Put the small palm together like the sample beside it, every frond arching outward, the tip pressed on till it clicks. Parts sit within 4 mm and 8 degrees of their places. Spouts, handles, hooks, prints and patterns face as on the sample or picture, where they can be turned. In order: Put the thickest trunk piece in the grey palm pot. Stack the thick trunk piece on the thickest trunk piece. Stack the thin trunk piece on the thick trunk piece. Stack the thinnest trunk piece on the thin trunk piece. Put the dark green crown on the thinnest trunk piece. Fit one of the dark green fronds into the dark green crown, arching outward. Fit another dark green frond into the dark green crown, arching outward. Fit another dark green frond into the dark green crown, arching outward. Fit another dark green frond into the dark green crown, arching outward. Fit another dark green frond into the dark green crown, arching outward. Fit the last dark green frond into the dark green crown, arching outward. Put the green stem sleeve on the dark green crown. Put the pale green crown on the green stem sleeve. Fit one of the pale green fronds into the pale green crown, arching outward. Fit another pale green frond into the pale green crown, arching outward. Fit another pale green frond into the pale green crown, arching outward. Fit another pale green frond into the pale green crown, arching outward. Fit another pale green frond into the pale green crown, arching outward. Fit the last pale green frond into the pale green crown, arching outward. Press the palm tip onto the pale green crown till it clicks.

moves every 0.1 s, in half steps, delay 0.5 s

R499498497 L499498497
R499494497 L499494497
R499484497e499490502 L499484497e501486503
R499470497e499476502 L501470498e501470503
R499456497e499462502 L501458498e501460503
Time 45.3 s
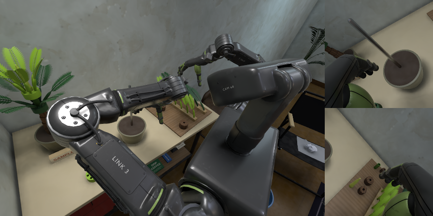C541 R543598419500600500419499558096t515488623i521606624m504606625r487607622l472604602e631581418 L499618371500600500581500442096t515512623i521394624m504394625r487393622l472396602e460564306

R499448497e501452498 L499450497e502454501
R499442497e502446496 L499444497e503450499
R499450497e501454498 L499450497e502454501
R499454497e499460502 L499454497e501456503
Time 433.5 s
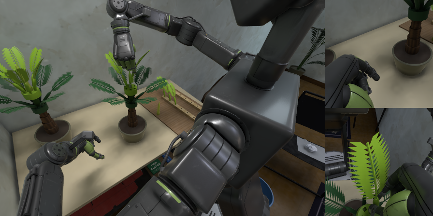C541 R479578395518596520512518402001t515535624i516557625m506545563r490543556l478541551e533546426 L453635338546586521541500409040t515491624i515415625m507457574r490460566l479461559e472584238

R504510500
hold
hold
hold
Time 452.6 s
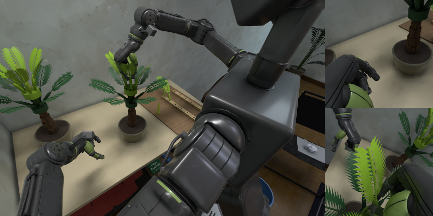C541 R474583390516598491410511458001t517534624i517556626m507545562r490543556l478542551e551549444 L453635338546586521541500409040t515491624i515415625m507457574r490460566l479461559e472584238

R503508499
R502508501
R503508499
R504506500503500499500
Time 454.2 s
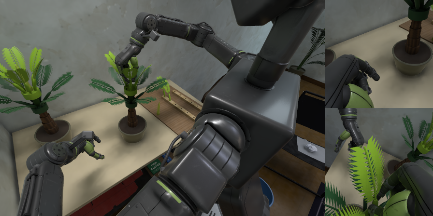C541 R475586390513599490412507453001t517534624i517556626m507545562r490543556l478542551e553553445 L453635338546586521542500409040t515491624i515415625m507457574r490460566l479461559e472584238

R503514503
R503510503
hold
hold
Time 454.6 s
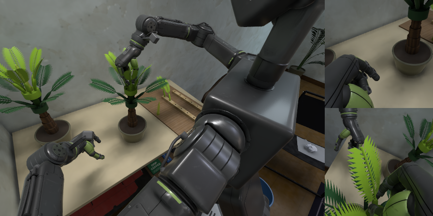C541 R475589390513599490412507453001t517535624i518556626m507545563r490543556l478542551e553554445 L453635337546586521542500409040t515491624i515415625m507457574r490460566l479461559e472585238

R503504503500504500500
R503500503498506499500
R503500503
R503500503500502500500
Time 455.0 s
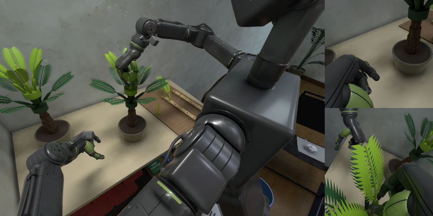C541 R474590390512599490412506453001t517535624i517556626m507545563r490543556l478542551e553554446 L453635337546586521542500409040t515491624i515415625m507457574r490460566l479461559e472585238

hold
hold
Rt501512496i502487495
Rt500504499i500495499
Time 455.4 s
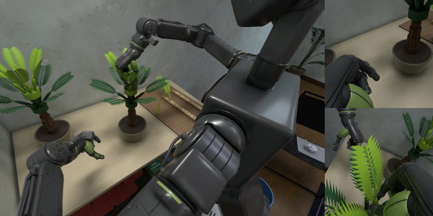C541 R474590390512599489411506455001t517535624i517556626m507545563r490543556l478542551e553554446 L453635338546586521542500409040t515491624i515415625m507457574r490460566l479461559e472585238

Rt500499500i500501500
Rt500497500i500503500
Rt500496500i500503499
hold
Rt500499500i499504500m500500501r500500501l500500501
Rt499501500m500498504r500500503l500498503
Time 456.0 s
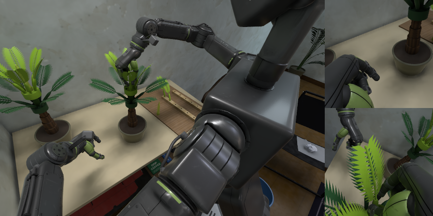C541 R474590390512599489411506456002t517534624i516557626m507545563r490543556l478542551e553554446 L453635337546586521541500409040t515491624i515415625m507457574r490460566l479461559e472585238

R503494499m500499504r500499503l500499503
R500480500m500500505r500498506l501498505
R498466504m500500503r500499503l501499502
R498462504l500500502
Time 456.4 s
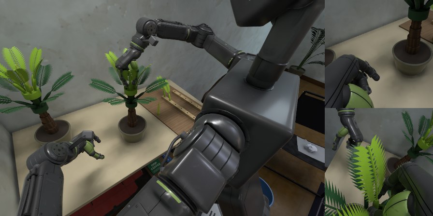C541 R474590390512599489411506456007t516530624i516559625m507545563r490543556l478542551e554554446 L453635338546586521541500409040t515491624i515415625m507457574r490460566l479461559e472585238

R499466502m500500502r500500502l500500502
R501480503m500500502
hold
Rm500500502r500500502l501500501
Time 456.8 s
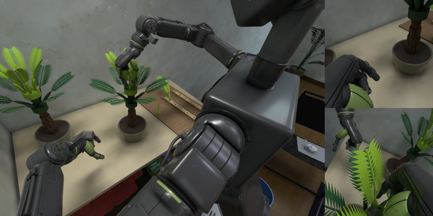C541 R474588390512599489411506456007t516531624i516563626m507544567r490541561l478540556e553554446 L453635338546586521541500409040t515491624i515415625m507457574r490460566l479461559e472585237

Rm499500502r500500502
Rr500500502
R504498502m500500502l500499501 B500500502
R505498504500502500500m500500502r500499501 B500499504
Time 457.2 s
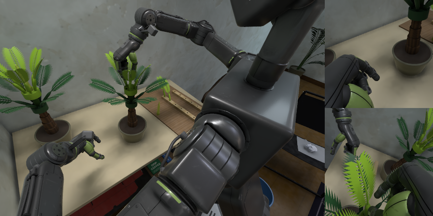C541 R473583391512599489411506456007t516532624i516563626m507544570r490541563l478540558e552551445 L453635337546586521542500409040t515491624i515415625m507457574r490460566l479461559e472585237

R507498509500504500500 B499498507
R510498513500504500500 B499498510
R512498516500504500500m500500501 B499498514
R512498517500506500500 B499497516
R511498519500508500500 B499496517
R512498521500508500500 B498496519
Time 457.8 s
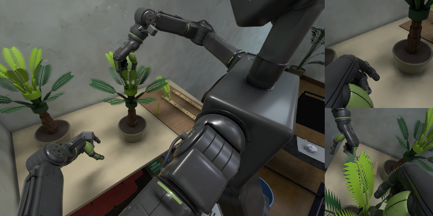C541 R473583391513599489410506456007t516532624i516562626m506544573r490540566l478539559e552551445 L453635337546586521542500409040t515491624i515415625m507457574r490460566l479461559e473585237

R514498525500508500500e519496512 B498496521
R517498524500508500500e521490511 B498496522
R514496524500508500500e521496511 B499496522
R514500524500510500500 B499495523
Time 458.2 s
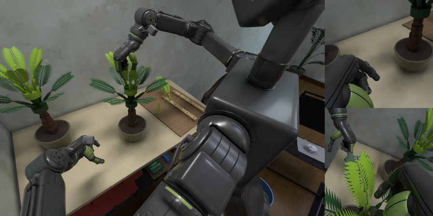C541 R473583391513599489411506456006t516532624i516562626m506544574r490540566l478539559e551551446 L454635332545586523546500411040t515491624i515415625m507457574r490460566l479461559e478585234

R514498524500510500500 B498495522
R513498524500508500500 B498496521
R514498523502506501500 B498496520
R511498519500506500500 B499496519
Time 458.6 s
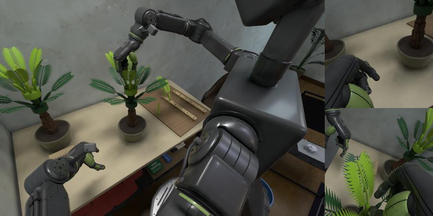C541 R473583391513599489411506456007t516532624i516562626m506544574r490540566l478539559e550550449 L455635326543586526552500414040t515491624i515415625m507457574r490460566l479461559e485584230

R511498520500508500500 B499497517
R510498517500506500500 B499498514
R508498513500504500500 B499498512
R507498510500504500500 B499498509
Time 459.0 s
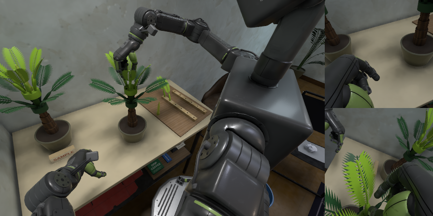C541 R473582391513599489411506456006t516532624i516562626m506544574r490540566l478539559e548551451 L458634320541586529557500418040t515491624i515415625m507457574r490460566l479461559e494584225

R507498508 B499498506
hold
hold
hold
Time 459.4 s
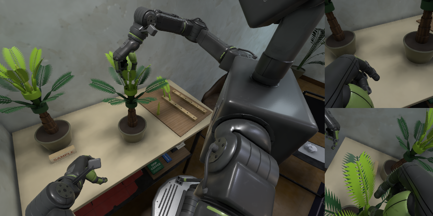C541 R473583390513599489411506455006t516532624i516562626m506544574r490540566l478539559e546551453 L459635315540586531561500421040t515491624i515415625m507457574r490460566l479461559e501584222

hold
hold
R504498501
hold
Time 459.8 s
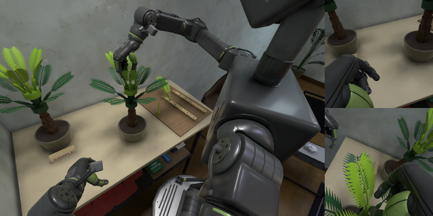C541 R473582390513599489411506455006t516532624i516562626m506544574r490540566l478539559e546551454 L460634314539586532563500422040t515491624i515415625m507457574r490460566l479461559e504584221

hold
R503496502t499498501i499501500
R509484512t499496501i499504500
R516470522503502500500
R524452538508506496500
R529438550512510494500
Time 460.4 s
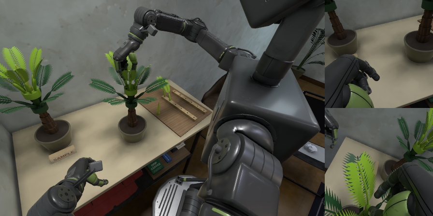C541 R473582390513599489411507455006t516532624i516562626m506544574r490540566l478539559e546551454 L460635314539586532562500422040t515491624i515415625m507457574r490460566l479461559e503584221

R534430567517516491500
R536432581524520488500
R535444595527522485500e527456498
R534462604526524482500e526464500
